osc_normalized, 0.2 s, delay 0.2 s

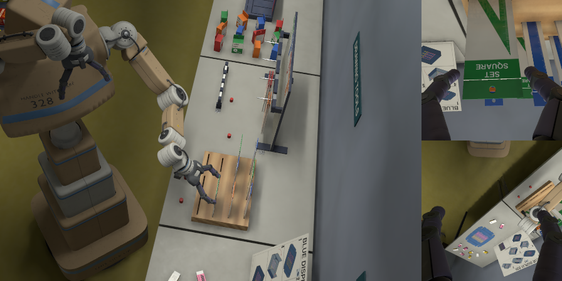R 253 49 593, 9 0 -100, 0 100 0, 126, tips 0 -74 146, 0 74 147. L 579 347 192, 48 52 -71, -74 67 0, 91, tips 0 54 146, 0 -54 147. Base. Camera 1239 -230 1729, -45 36 -82, 54 84 7

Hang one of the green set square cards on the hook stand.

[0.000, 0.000, 0.000, 0.000, 0.000, 0.000, -1.00, 0.000, 0.000, 0.000, 0.000, 0.000, 0.000, 0.000, 0.000, 0.000, 0.000, 0.000, 0.000, -0.28, 0.000, -0.051, 0.000, 0.000, 0.025, 0.001, 0.000, 0.000, 0.000]
